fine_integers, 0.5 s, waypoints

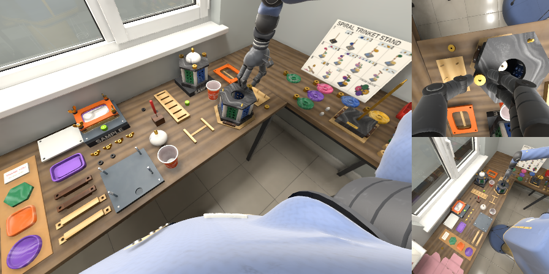R 713 -350 156, -1 1 -100, -25 97 1, 27, tips 0 -26 177, 15 24 178, -15 25 178. Base. Camera 126 -20 648, 55 -10 -83, -19 -98 0
71343,-35024,15643,3934,-31088,-96,2734,0,-2576,17677,1517,2361,17787,-1517,2455,17839,0,0,0

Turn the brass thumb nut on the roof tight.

71540,-34932,15599,17705,-25919,-156,2737,0,-2638,17672,1517,2333,17780,-1517,2430,17837,1,0,-1
